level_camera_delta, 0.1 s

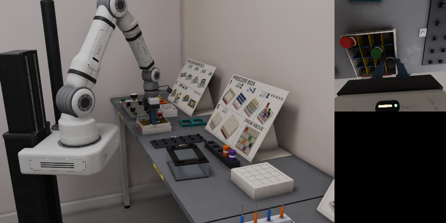R -84 501 1549, -1 100 0, 31 0 -95, 33. Base. Camera 1410, -1 28 96, 100 3 0

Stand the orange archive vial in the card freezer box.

R502482498
